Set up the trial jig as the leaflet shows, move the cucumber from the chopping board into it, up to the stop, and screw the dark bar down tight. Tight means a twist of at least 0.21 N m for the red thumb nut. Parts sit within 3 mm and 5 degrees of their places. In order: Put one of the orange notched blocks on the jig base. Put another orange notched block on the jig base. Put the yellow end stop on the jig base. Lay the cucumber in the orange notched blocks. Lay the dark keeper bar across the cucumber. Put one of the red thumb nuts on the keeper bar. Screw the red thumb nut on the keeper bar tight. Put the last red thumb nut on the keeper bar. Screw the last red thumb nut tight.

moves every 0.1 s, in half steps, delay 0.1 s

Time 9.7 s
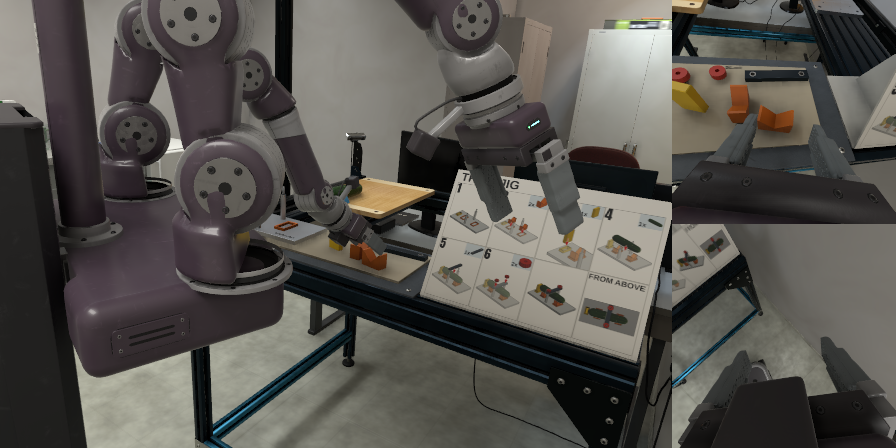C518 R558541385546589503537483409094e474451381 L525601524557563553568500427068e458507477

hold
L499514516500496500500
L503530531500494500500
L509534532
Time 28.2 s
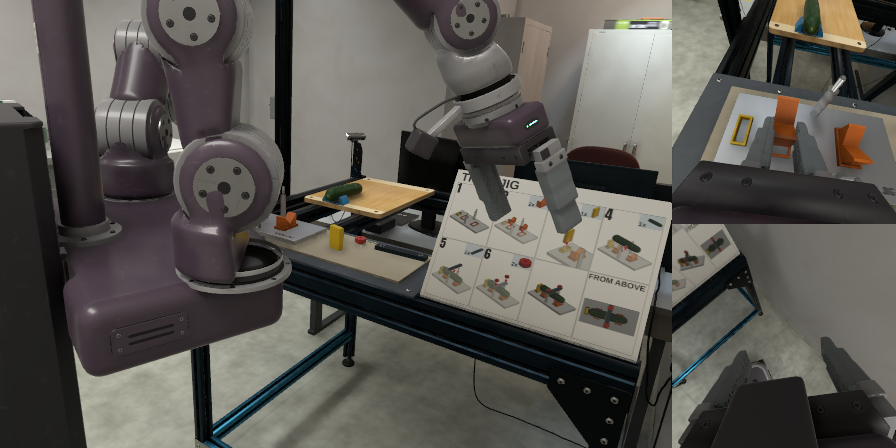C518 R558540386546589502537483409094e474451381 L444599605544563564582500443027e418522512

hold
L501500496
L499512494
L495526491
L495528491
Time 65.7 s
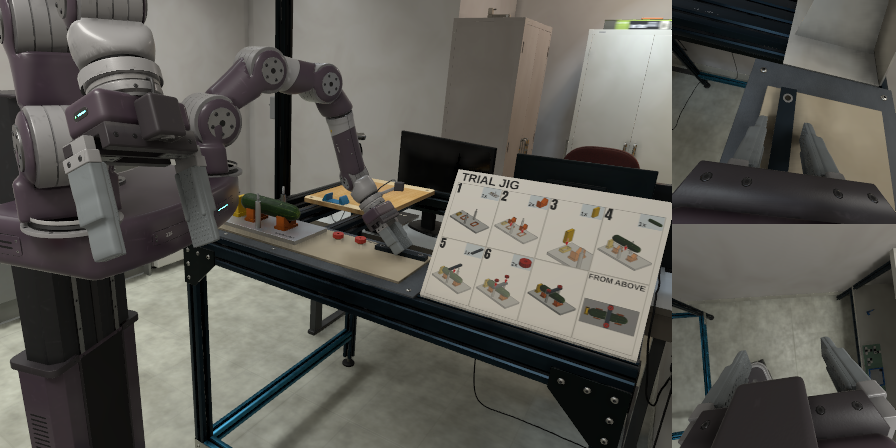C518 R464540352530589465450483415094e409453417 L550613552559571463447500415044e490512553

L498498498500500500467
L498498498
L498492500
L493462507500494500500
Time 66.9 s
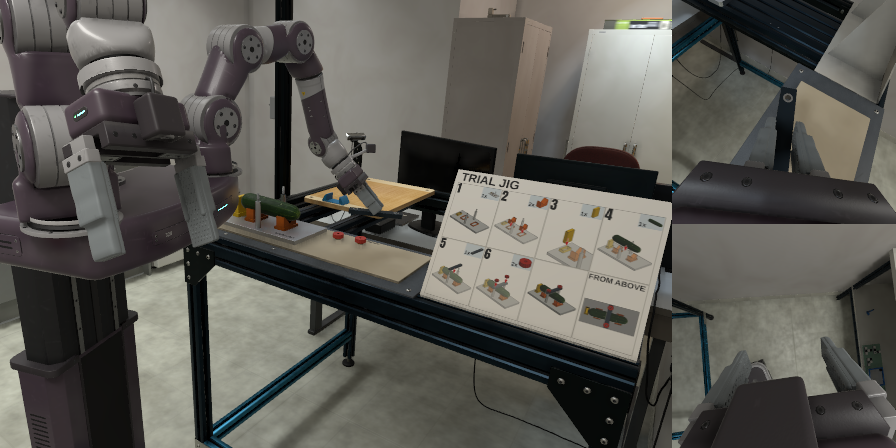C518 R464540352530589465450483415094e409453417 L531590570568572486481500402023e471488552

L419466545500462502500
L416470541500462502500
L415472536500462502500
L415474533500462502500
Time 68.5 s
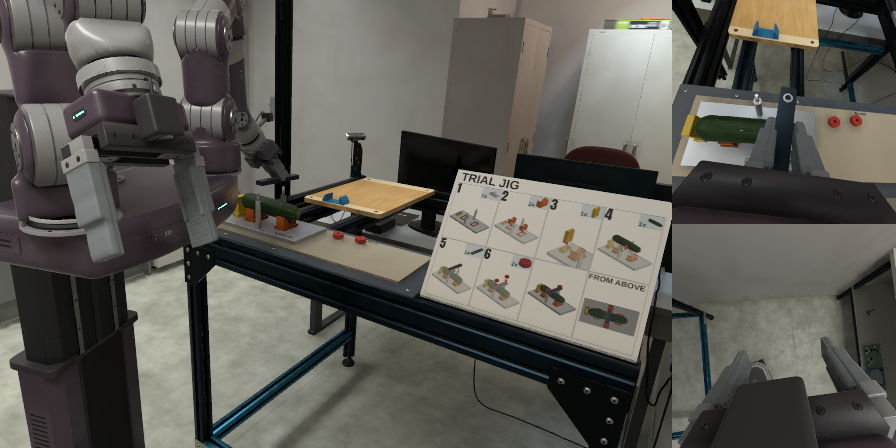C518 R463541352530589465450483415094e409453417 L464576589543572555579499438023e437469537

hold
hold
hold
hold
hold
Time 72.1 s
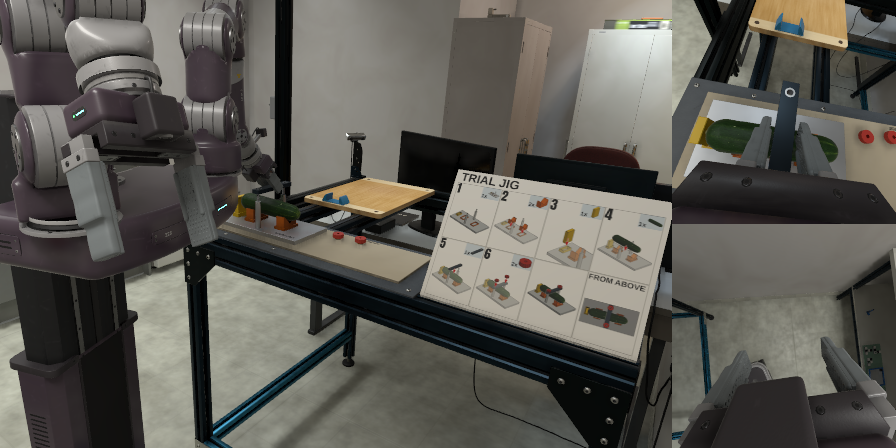C518 R463540352530589465450483415094e409454417 L459587602540572557583499444034e436479550

L500498498
L500488498
L500480498
L500484498
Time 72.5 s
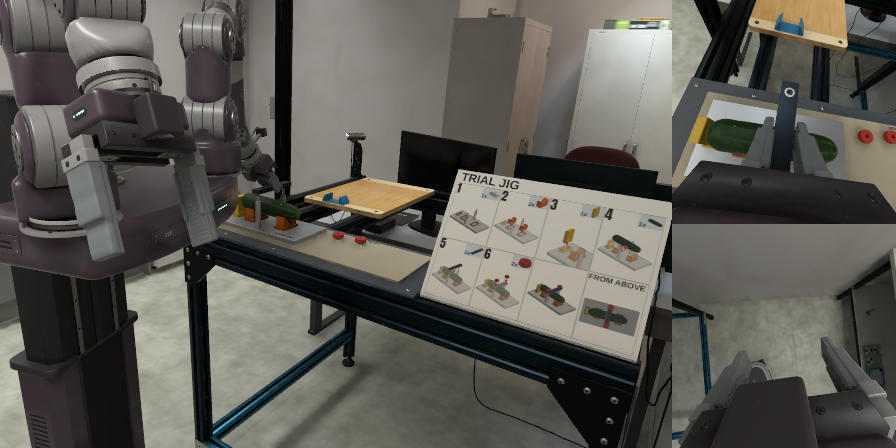C518 R463540352530589465450483415094e409454417 L459587602540572557583499444028e436478550

hold
hold
L500500500500498500472
hold
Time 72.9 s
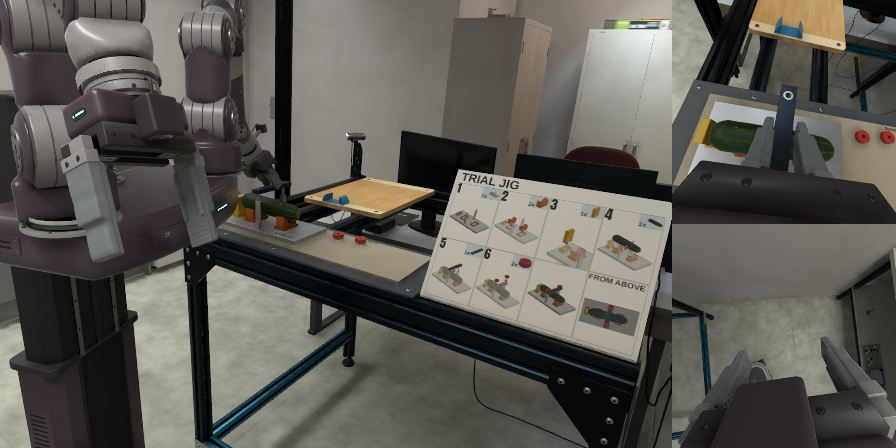C518 R463540352530589465450483415094e409454417 L459584601540572557583499444028e436477549

L500498498500500500500
hold
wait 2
L498498498
L495496493
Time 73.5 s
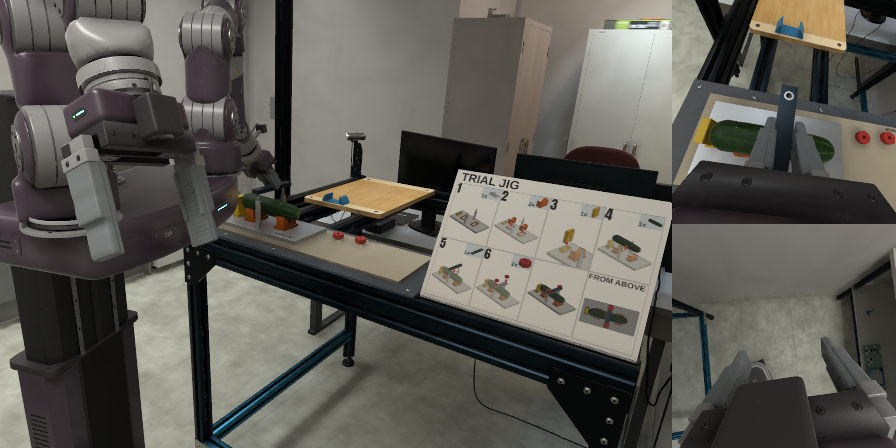C518 R463540352530589465450483415094e409454417 L459584602540572557583499444023e436477549

hold
L498500498
L500506498
L500508498
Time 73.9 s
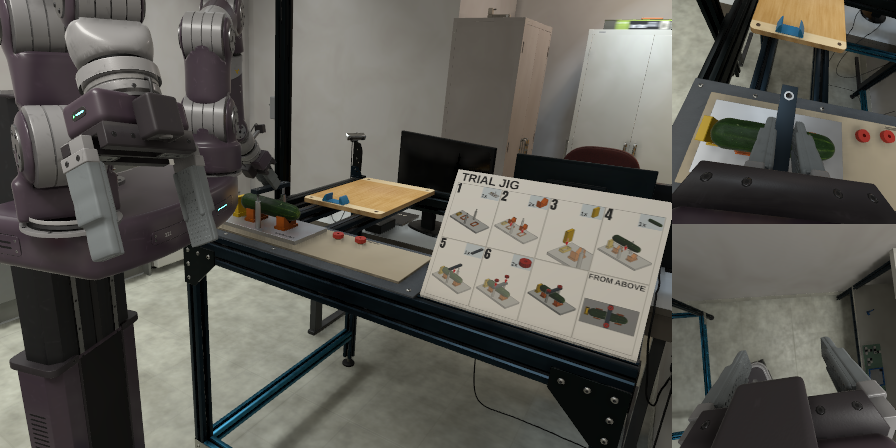C518 R463540352530589465450483415094e409454417 L458584601540572557583499444023e435477548

L500508500
hold
hold
hold
L502506498
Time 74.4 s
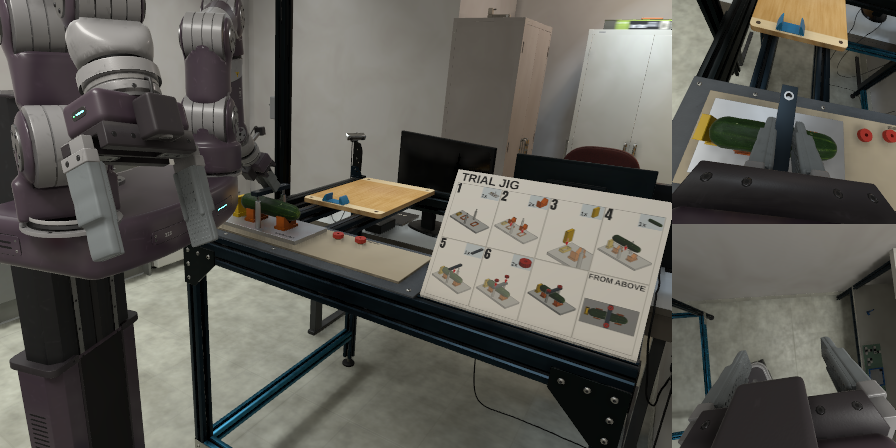C518 R463540352530589465450483415094e409454417 L458586601540572557583499444023e435478549

L502516498
L500522498
L500518500
L500510500
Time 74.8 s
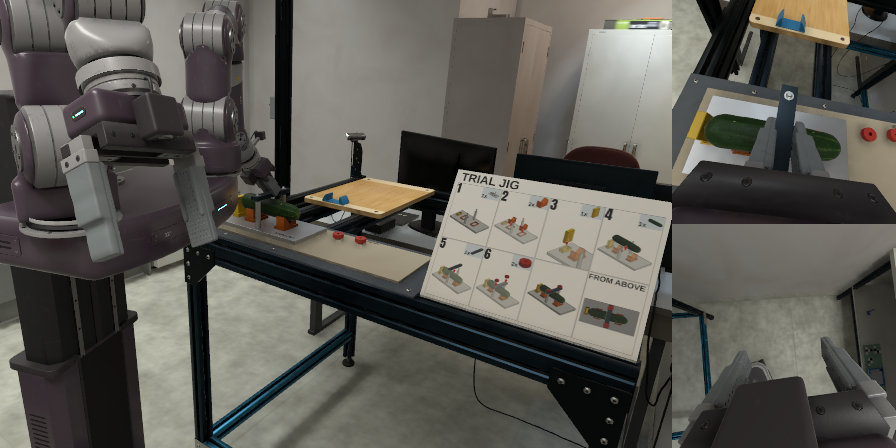C518 R463540352530589465450483415094e409454417 L458590601540572557583499444023e435481551

hold
hold
L502500498500500500513
hold
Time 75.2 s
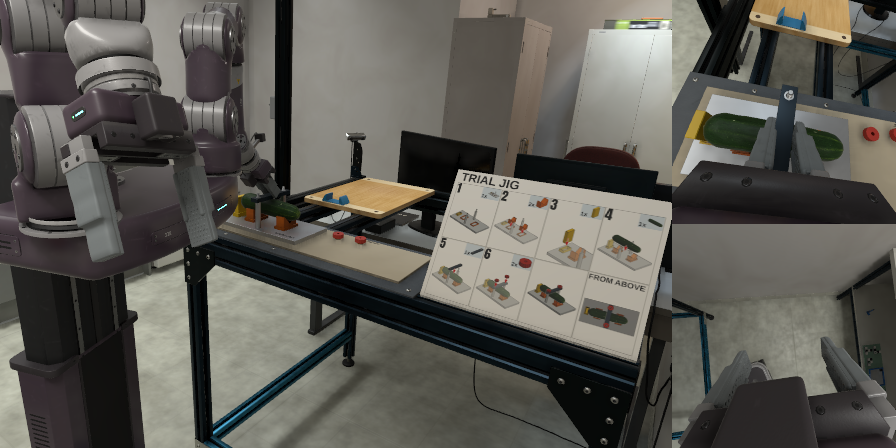C518 R463540352530589465450483415094e409454417 L458591601539572557583499444028e435482552

hold
hold
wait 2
L497470491500504502514
L500448486500510502500
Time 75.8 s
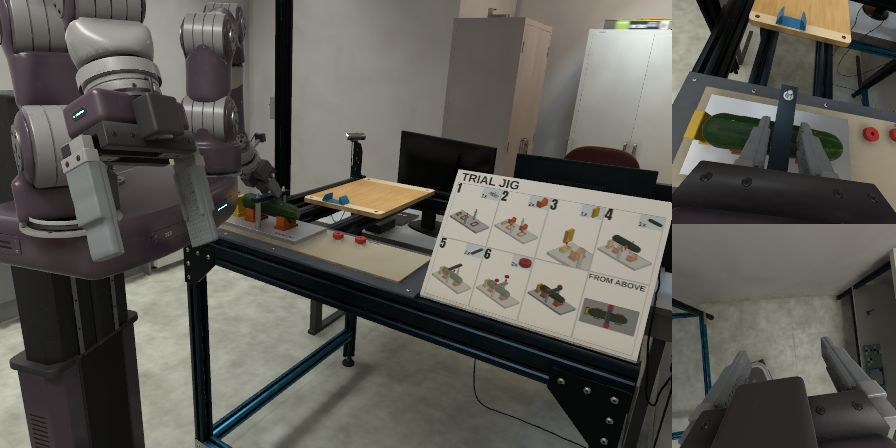C518 R463540352530589465450483415094e409454417 L458591601540572557583499444036e435482552

L516458488501520504500
L534480493503530509500
L545492497503536509500
L549498496501536506500
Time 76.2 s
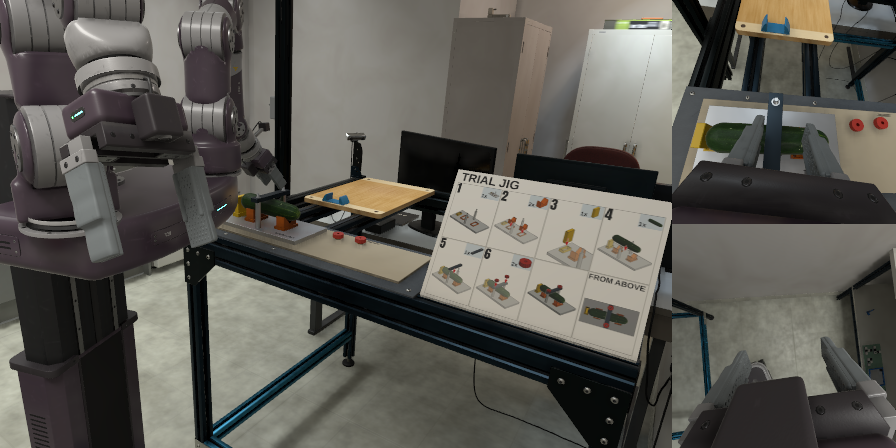C518 R463541352530589465450483415094e409454417 L462583599544573552574503433050e436475547

L554502495501538506500
L554500493501538506500
L555500489501538504500
L555500487501538504500
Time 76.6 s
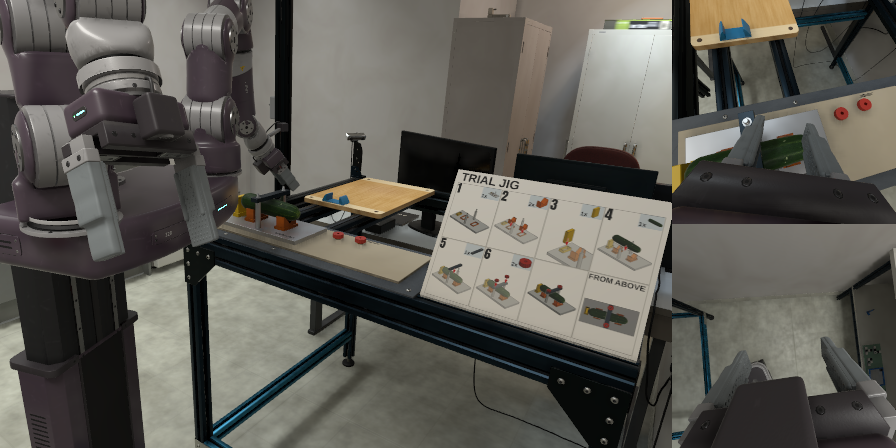C518 R463540352530589465450483415094e409454417 L473583598552576539553507415050e440475550

L555502487501536506500
L555504485500536510500
L554504483498536510500
L552502480498536510500
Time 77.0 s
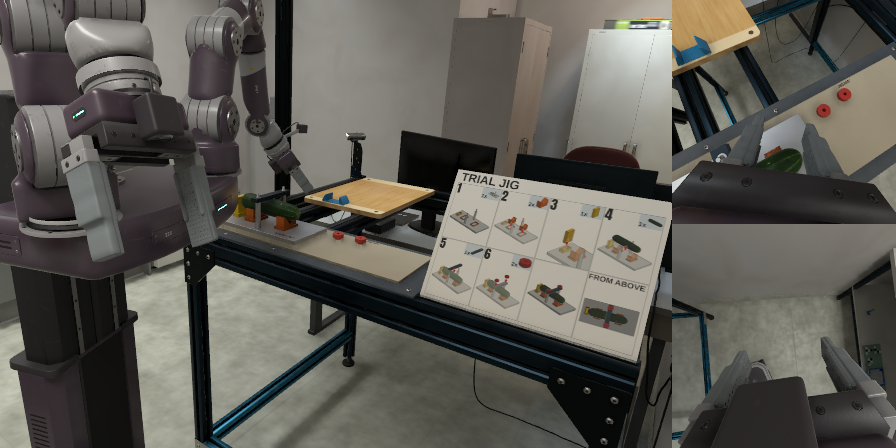C518 R463540352530589465450483415094e409454417 L483584595557578526531510405050e446475553

L550504480498536512500
L550506478500534514500
L548506478501534516500
L546506477501534516500
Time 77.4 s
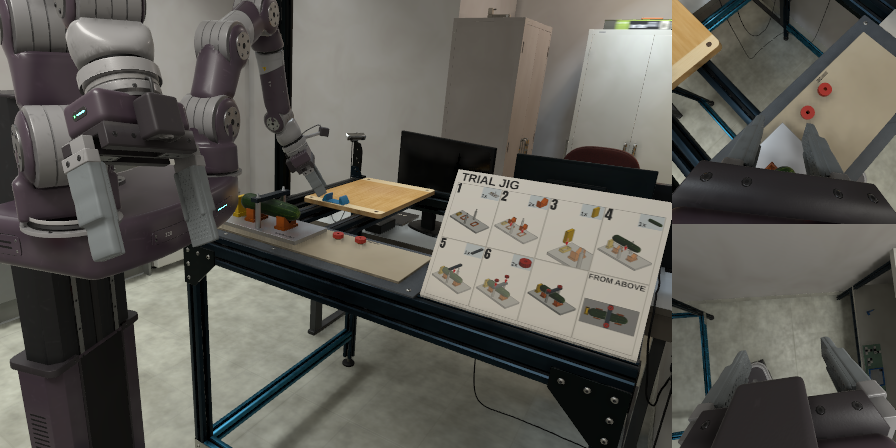C518 R463540352530589465450483415094e409454417 L496586590552585508500510400050e454476555

L545508475501532518500
L543508475501530518500
L541508474503530519500
L539510474505530519500
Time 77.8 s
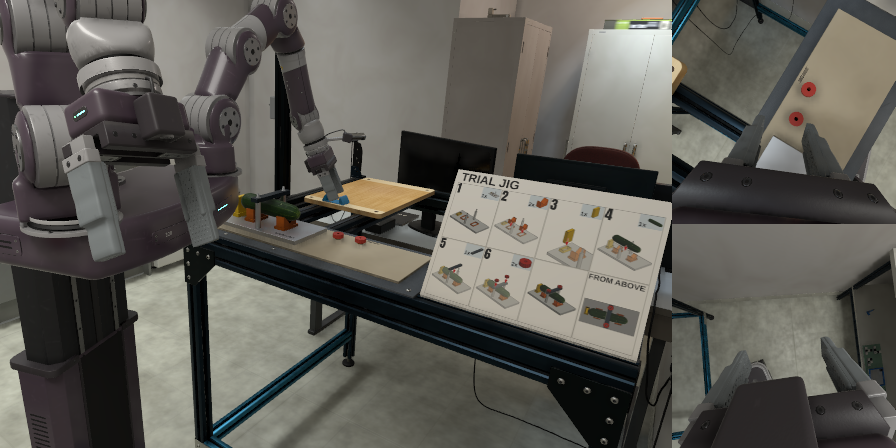C518 R464540352530589465450483415094e409454417 L506588585540592498474509404050e464476555

L539512472505530521500
L537514472507530521500
L535516471509530522500
L533520471509530522500
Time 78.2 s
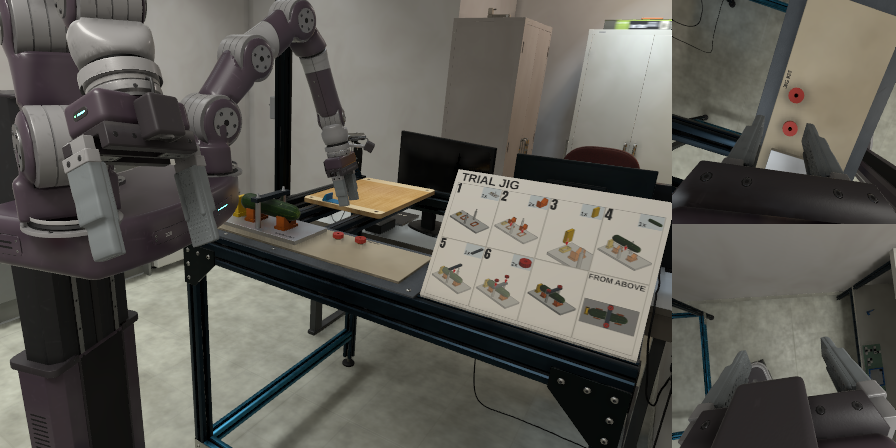C518 R464540352530589465450483415094e409454417 L514591579523597494452506412050e475479553

L531524473509530520500
L527530474509528520500
L518536479507524517500
L511536486506518511500
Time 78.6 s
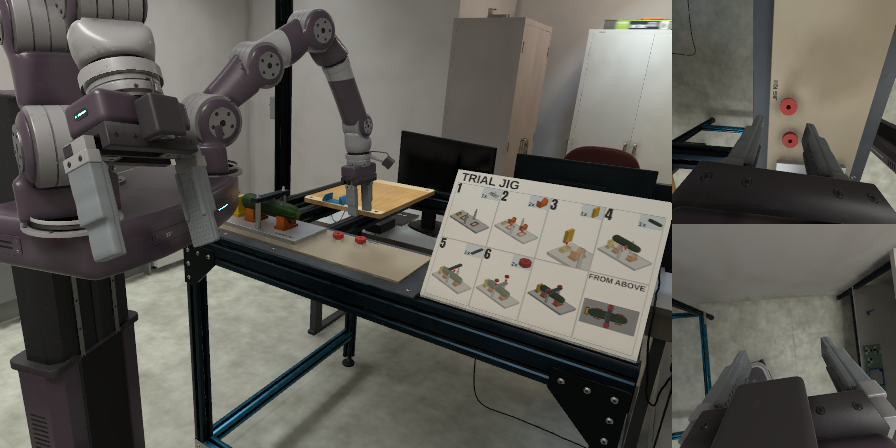C518 R464540352530589465450483415094e409454417 L521597574506600498434502425050e485484549

L503522492503510507500
L500506498
hold
hold
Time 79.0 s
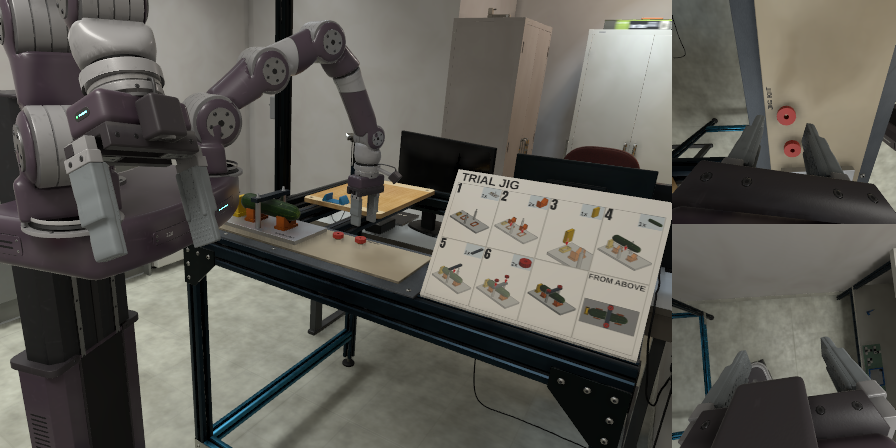C518 R464540352530589465450483415094e409454417 L523602572499600500427499431050e490489548

hold
hold
L496496497
hold
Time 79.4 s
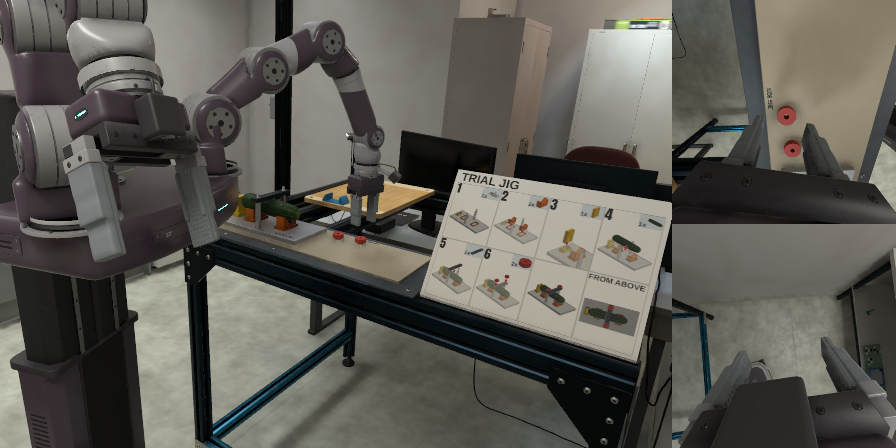C518 R464540352530589465450483415094e409454417 L523602572499600500427500431050e490489548

hold
L496498499
hold
hold
L494520497
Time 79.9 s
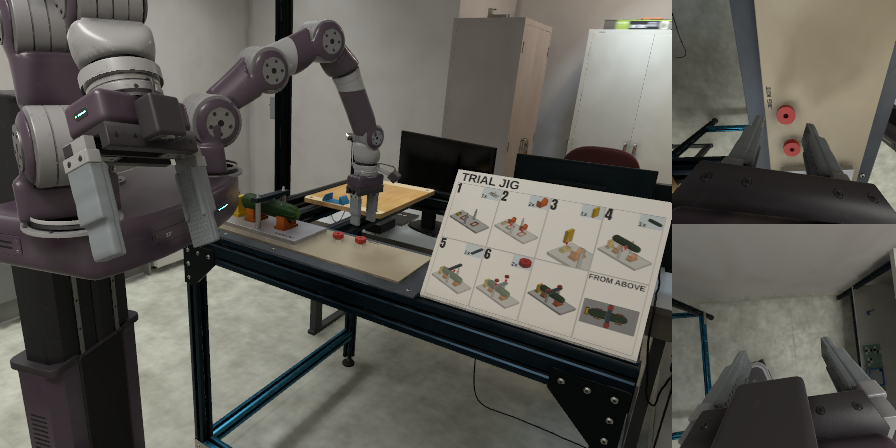C518 R464540352530589465450483415094e409454417 L522602572499600500427500431050e490489548

L492540497500500498500
L494546497
L496542499
L498536500
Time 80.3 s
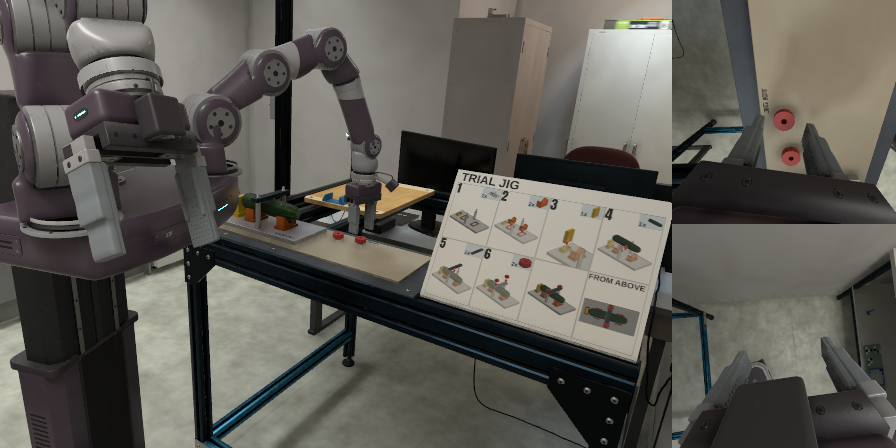C518 R464540352530589465450483415094e409454417 L522608572500600500427500431050e492493550

L498530498
L496518497
hold
hold
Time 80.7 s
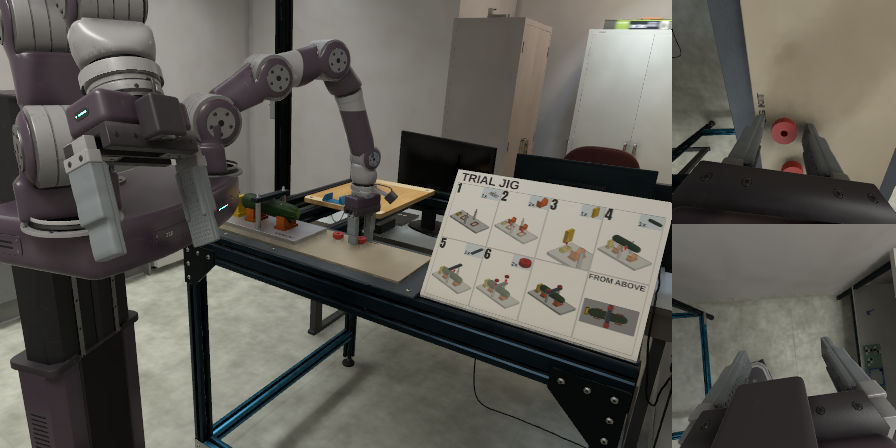C518 R464540352530589465450483415094e409454417 L522616572500600500427500431050e494499551

hold
L500496498
L500498498500498500460
L500498500500498500460
L498498500500500500464
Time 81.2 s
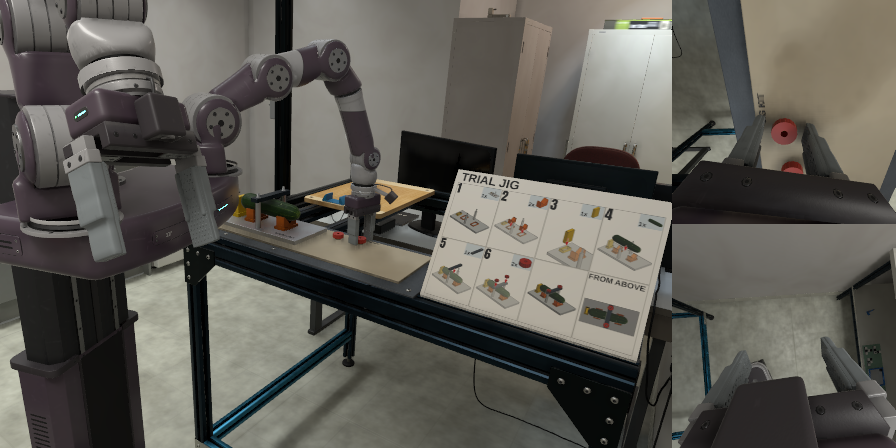C518 R464540352530589465450483415094e409454417 L522616572500600500428500431036e494499551

hold
L496492499
L491464503500498500500
L485434508500496500500
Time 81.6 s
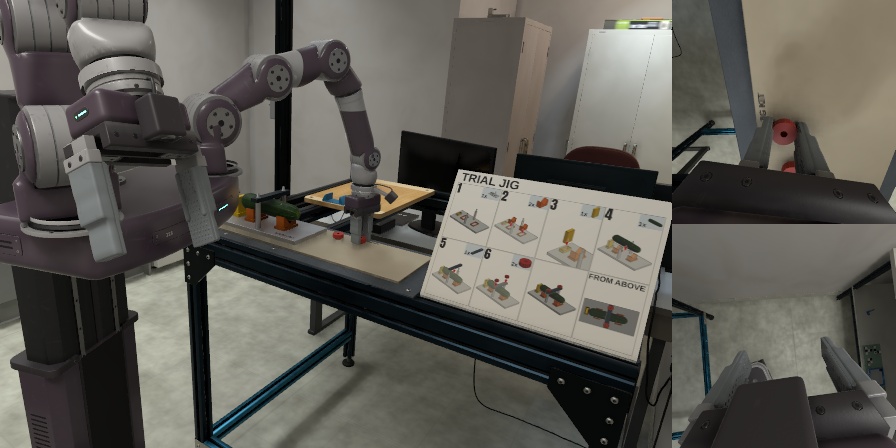C518 R464540352530589465450483415094e409454417 L522616572500600500428500431030e493498551

L462424520500490500500
L440428531500482500500
L425436538498478502500
L416446539498476502500
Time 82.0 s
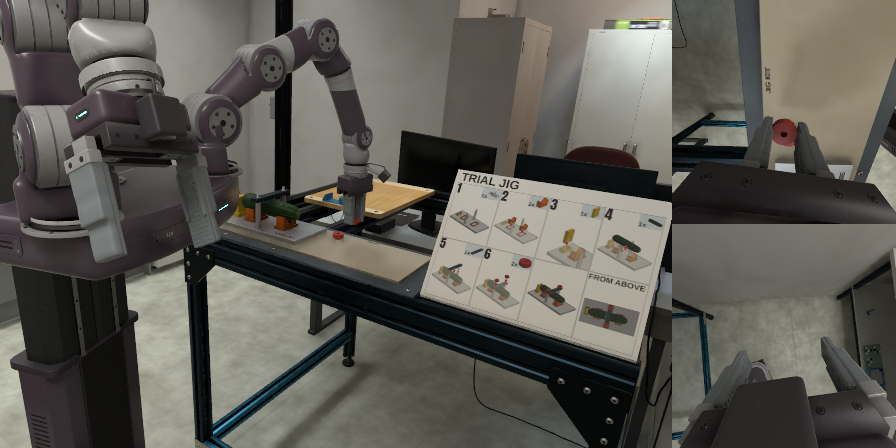C518 R464541352530589465450483415094e409454417 L514601576501600500433501425030e485486551

L413454538500474502500
L407458533502474502500
L405462525500472502500
L403464520500472502500
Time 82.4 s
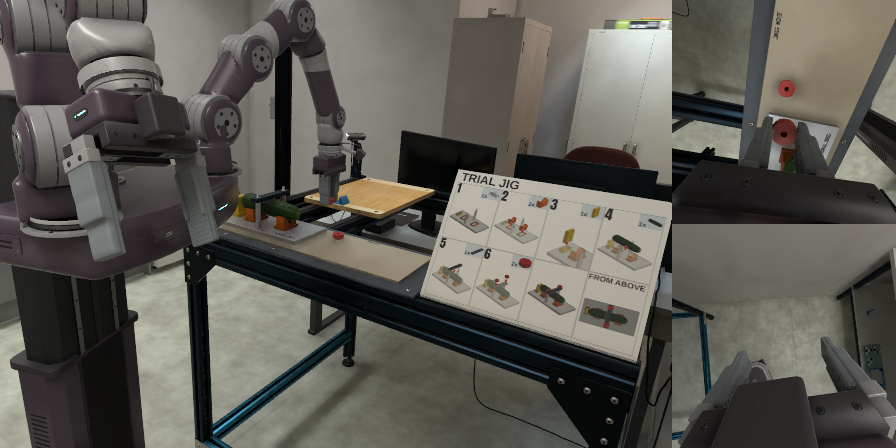C518 R464540352530589465450483415094e409454417 L496591585501600500448500414030e471477553

L400466516500470502500
L399468510500470502500
L398472503500470502500
L397474497500468502500
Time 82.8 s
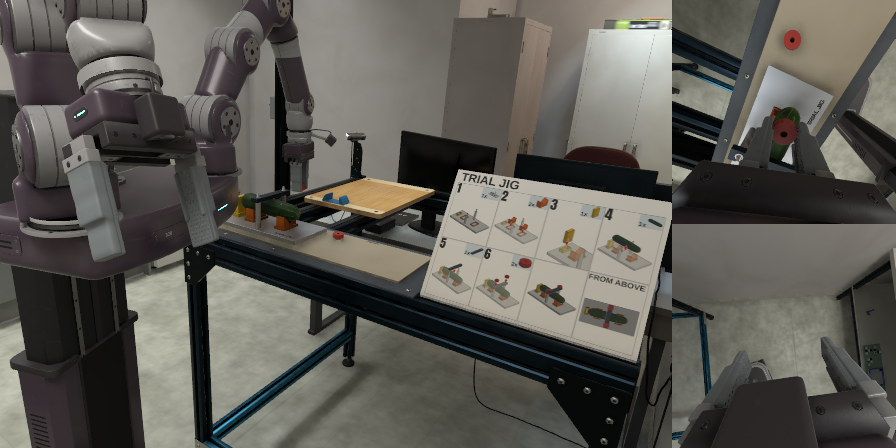C518 R464540352530589465450483415094e409454417 L475584588502600500468500405030e457470553

L396478489500468502500
L399482483499468504500
L416490482499472504500
L438498484500478502500
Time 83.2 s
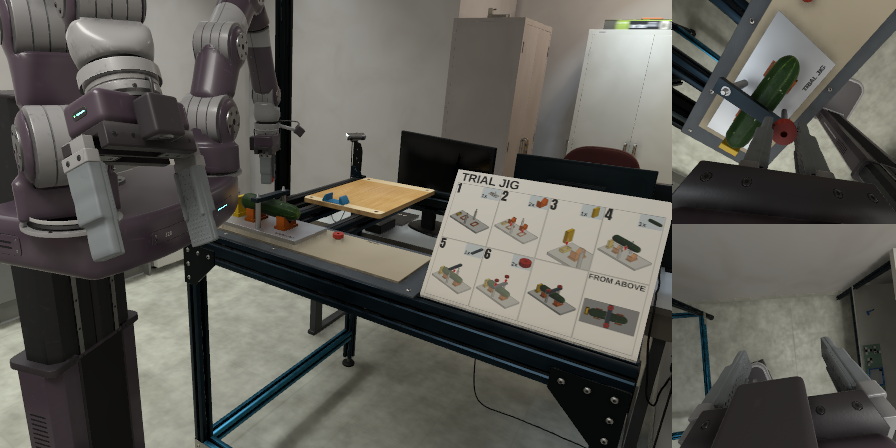C518 R463540352530589465450483415094e409454417 L455580587502600500488500401030e444465550

L465502488500486502500
hold
hold
L500498500
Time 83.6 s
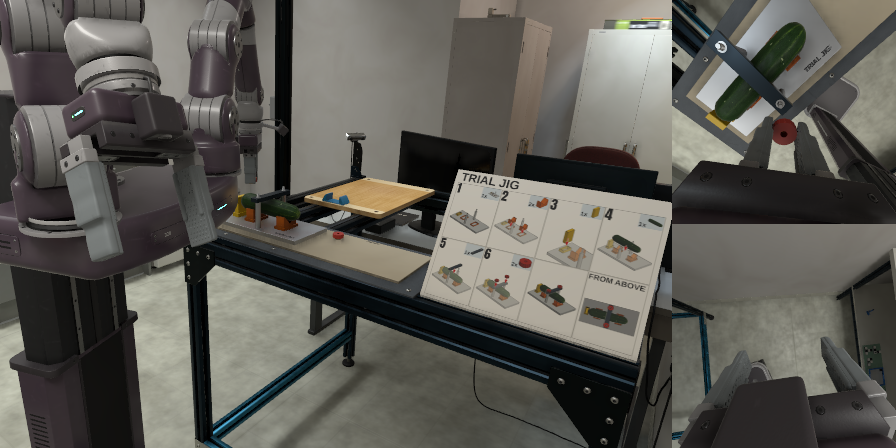C518 R463540352530589465450483415094e409454417 L444580585501600500502500400030e440464549

L502500500
L513514504
L523530510502502500500
L521532510
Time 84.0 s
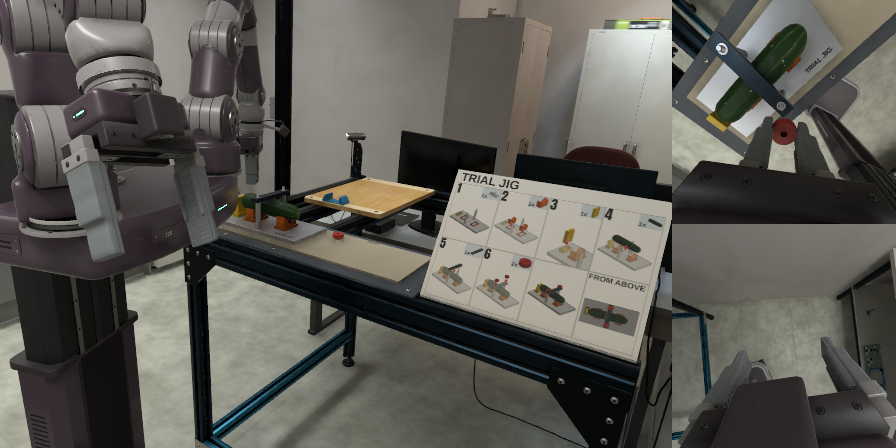C518 R463540352530589465450483415094e409454417 L445581585500600499502499400030e441465550

L513528504
L506524499500500500500
L500520498
L498510498
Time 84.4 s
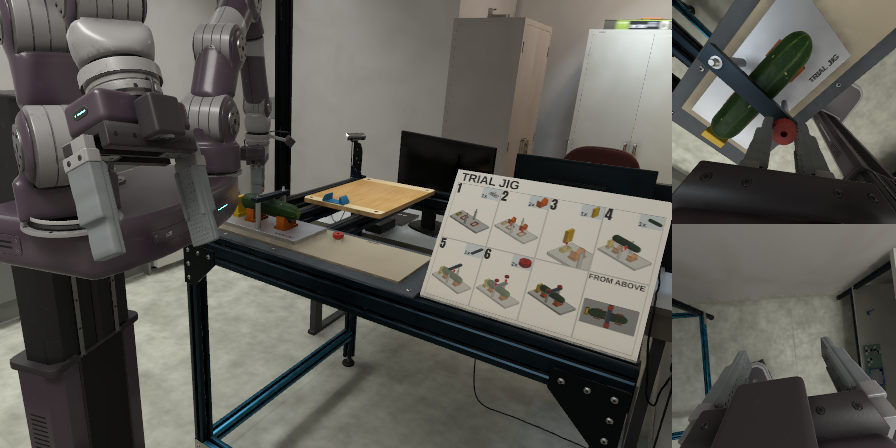C518 R464540352530589465450483415094e409454417 L449588587500600500501500400030e443469555

hold
hold
L498502500500542500500
L498502500500586500500
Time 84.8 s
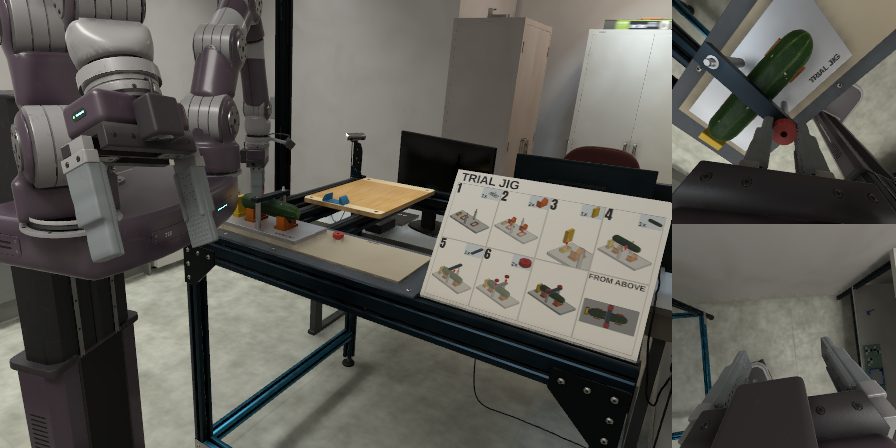C518 R463540352530589465450483415094e409454417 L449589587500600500501500400030e444470556

L498502500502602500500
L500502500502604500500
L500502500502604500500
L500502500500604500500
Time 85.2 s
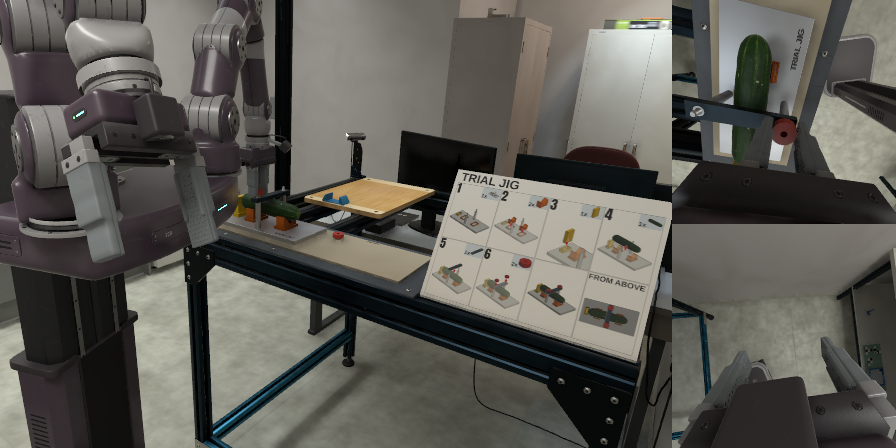C518 R463540352530589465450483415094e409454417 L449589587500600500437500422030e444470556

L500502500500604500500
L500502500502604500500
L500502500502604500500
Re500502500 L500502500502604500500e501498508
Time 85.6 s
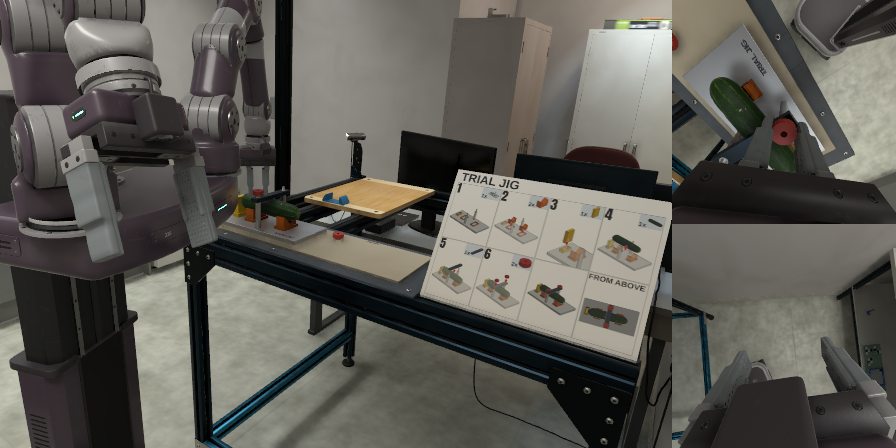C518 R463540352530589465450483415094e409454417 L448589587500600500401500489030e444470556

L500502500500604500500
L500502500500604502500
L500502500502604500500
L500502500502602500500
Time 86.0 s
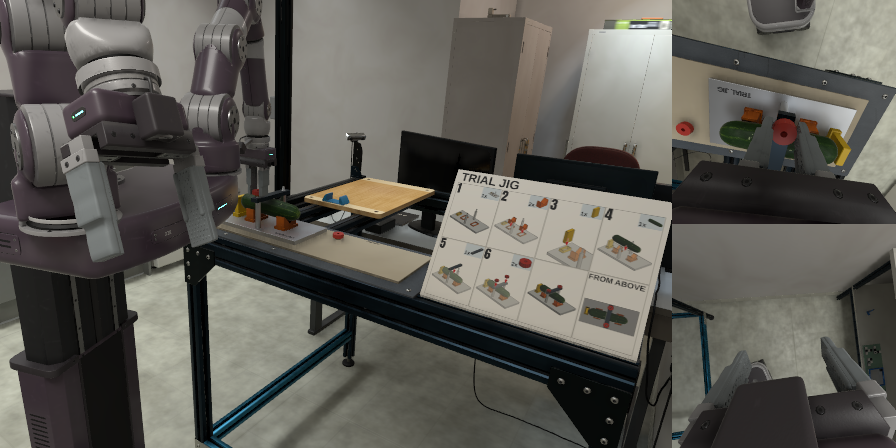C518 R463540352530589465450483415094e409454417 L448589587500600500421500562030e444470557

L500500500502604502500
L500500500502604502500
L500500500502604500500
L500500500502602500500
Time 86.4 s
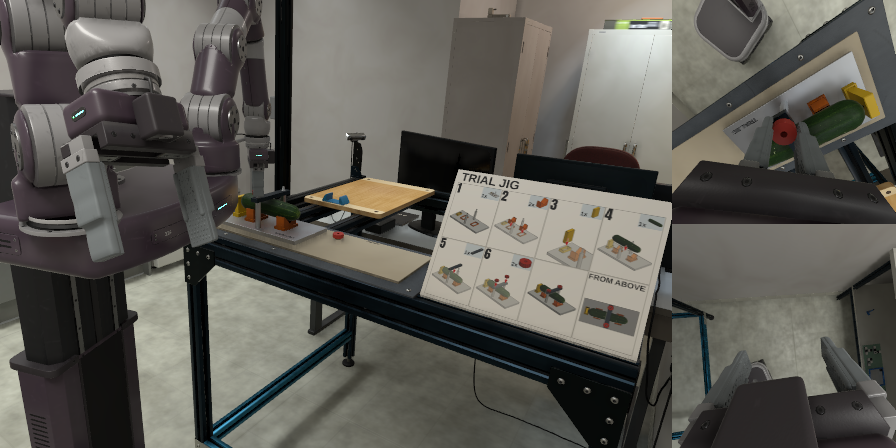C518 R463540352530589465450483415094e409454417 L448589587500600500487500599030e444470557

L500500500502602500500
L500500500502604500500
L500500500502604500500
L500500500502602500500
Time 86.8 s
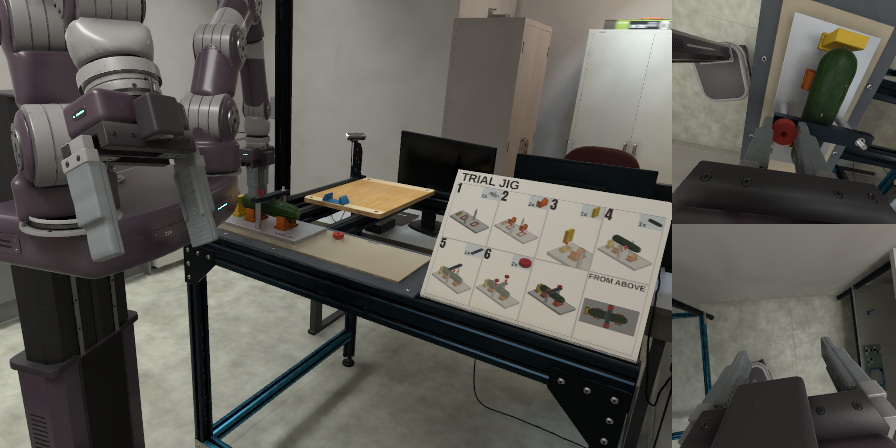C518 R463540352530589465450483415094e409454417 L448589587500600499560500580030e443470557

L500500500502602500500
L500500500502596500510
L500500498500560498508
hold
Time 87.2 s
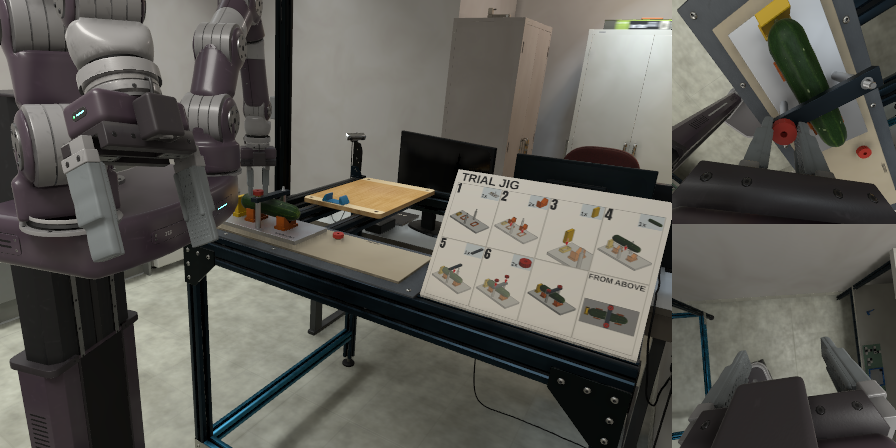C518 R463540352530589465450483415094e409454417 L448589587500600500598500518034e444470557

L500500500502502500500
L500500498502492500500
L500498498500454500500
L500498498500412500500
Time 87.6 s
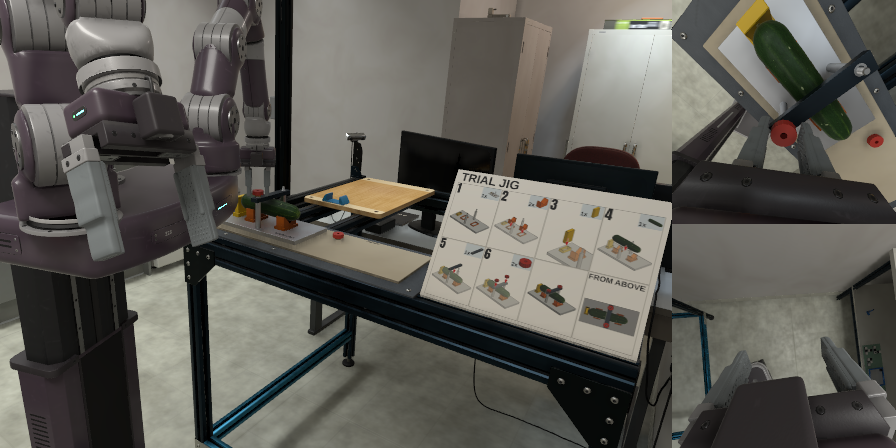C518 R463540352530589465450483415094e409454417 L448590587500600500600500509038e444470557

L500498498500394500500
L500498498500392500500
L500498498498390500500
L500498498498390500500
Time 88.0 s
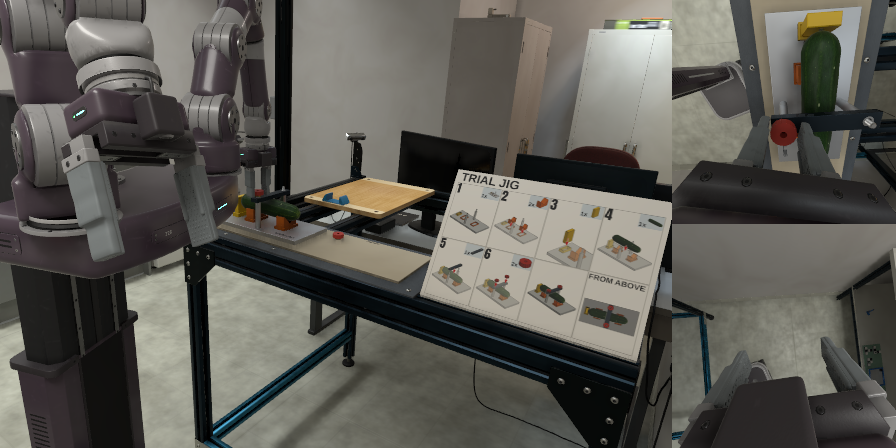C518 R463540352530589465450483415094e409454417 L449590587500600500575500567038e444470556

L498500498500390500500
L500500498500390500500
L500498498500390500500
L500498498500390500500
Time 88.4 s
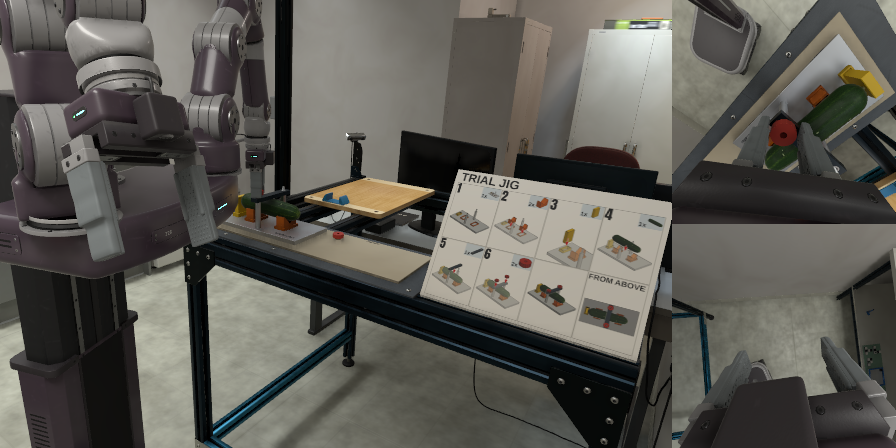C518 R463540352530589465450483415094e409454417 L448590587500600500491500600038e443470556

L500498498500390500500
L500498498498390500500
L500498498498390500500
L500498500500388500500
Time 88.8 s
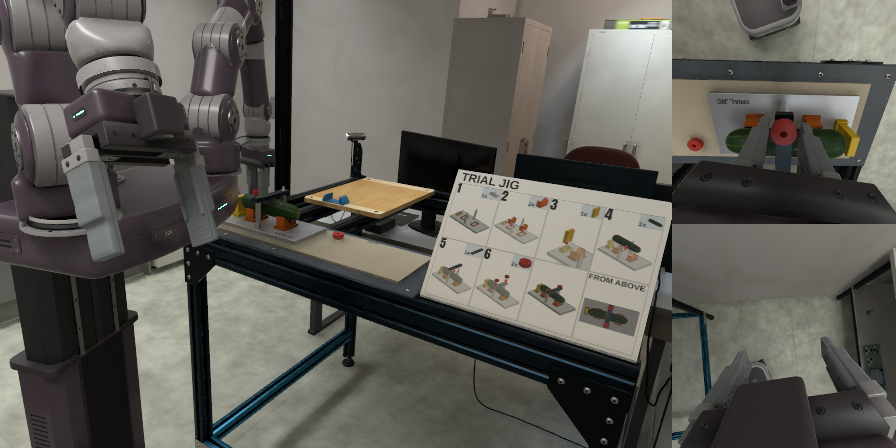C518 R463540352530589465450483415094e409454417 L448590587500600500427500569038e444470556

L500498500500390500500
L500498498500390500500
L500498498500390500500
Re500502500 L500498498500390500500e501496506
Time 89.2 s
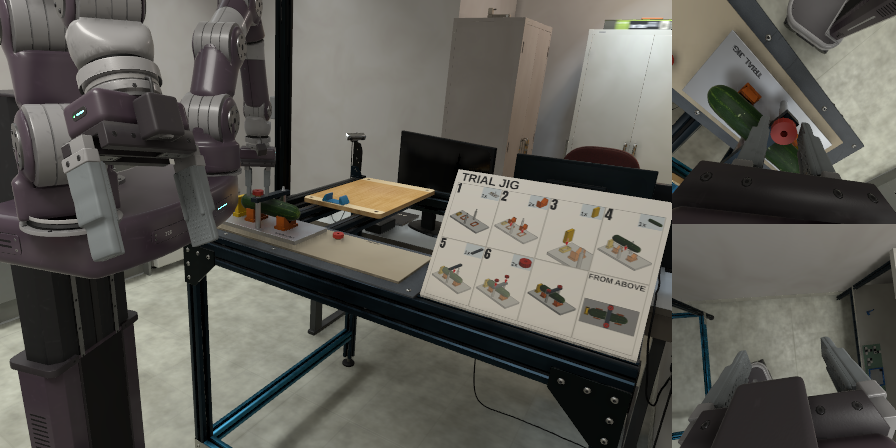C518 R463540352530589465450483415094e409454417 L448590587500600500402499482038e444470556

Re503494496 L500500498500390500500e501496504
L500500498500392500500
L500498498500392500500
L500498498500390500500
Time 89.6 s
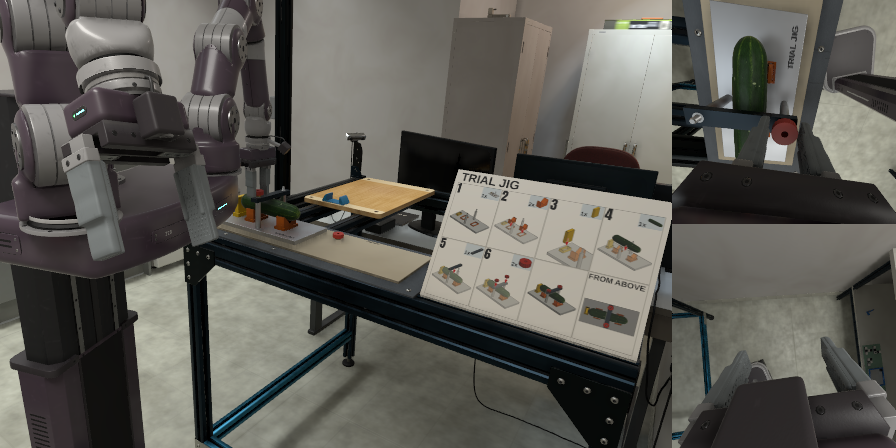C518 R463540352530589465450483415094e409453417 L448590587499600499447499415038e444470557

L500498498500390500500
L500498498502390500500
L500500498502390500500
L500500498500390500500
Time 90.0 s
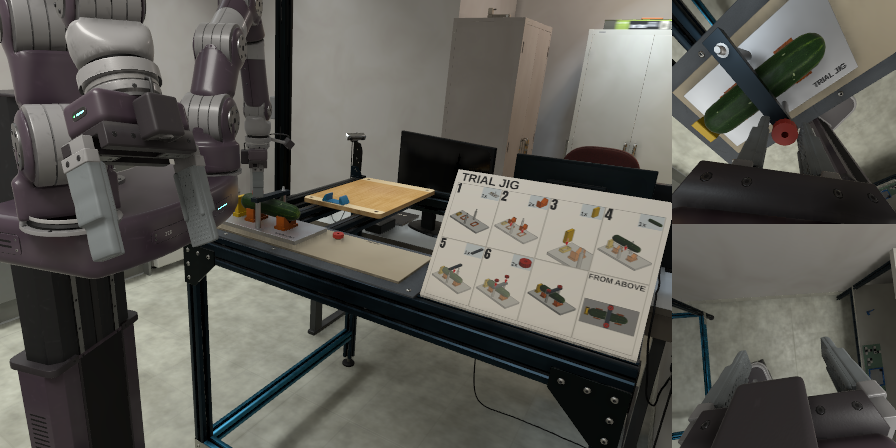C518 R463540352530589465450483415094e409453417 L448590587500600499516499401038e444470557

L500498498500390500500
L500498498500398500500
L500498498500438500500
L500498498500478500500
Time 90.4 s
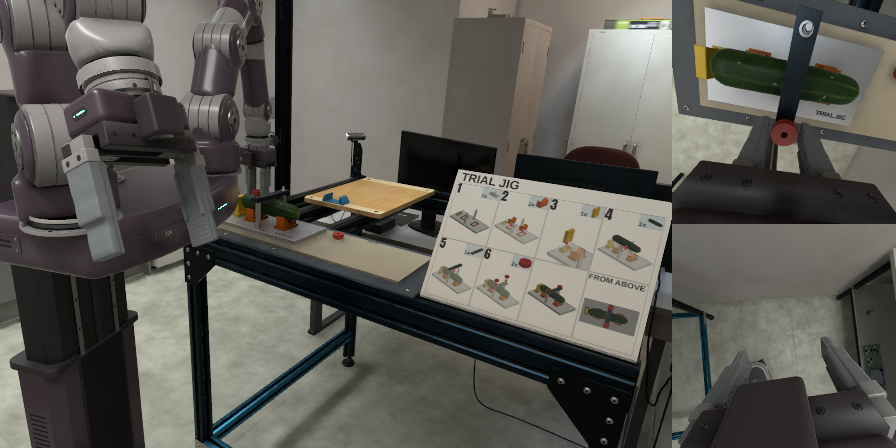C518 R463540352530589465450483415094e409453417 L449590587500600500584500445038e444470557

hold
hold
hold
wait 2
L500500498
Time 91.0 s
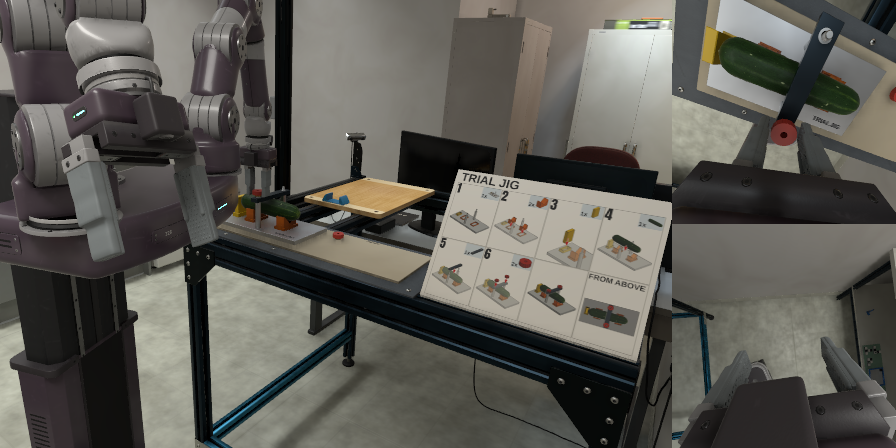C518 R463540352530589465450483415094e409453417 L449590587500600500592500462038e444470557

hold
hold
hold
L500498498500500500482
hold
L498500498
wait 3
